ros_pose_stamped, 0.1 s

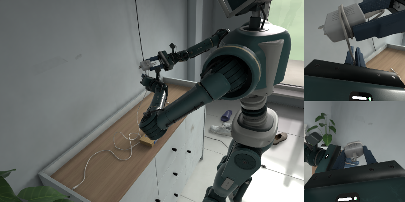R 525 -22 392, 52 85 -1, 74 -45 49, 50. L 561 -14 321, 84 -54 1, -47 -74 -48, 8. Base. Camera -104 895 809, 49 -71 -50, -84 -53 -8
right_pose: {position: {x: 0.5252, y: -0.0225, z: 0.3917}, orientation: {x: -0.511, y: -0.493, z: -0.682, w: 0.175}}
right_gripper: {position: 0.0501}
left_pose: {position: {x: 0.5611, y: -0.0137, z: 0.3210}, orientation: {x: 0.604, y: -0.359, z: 0.711, w: 0.025}}
left_gripper: {position: 0.0077}
base: {forward: 0.0000, left: 0.0000, turn_left: 0.000}

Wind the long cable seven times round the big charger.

right_pose: {position: {x: 0.5252, y: -0.0231, z: 0.3928}, orientation: {x: -0.603, y: -0.381, z: -0.641, w: 0.284}}
right_gripper: {position: 0.0402}
left_gripper: {position: 0.0088}
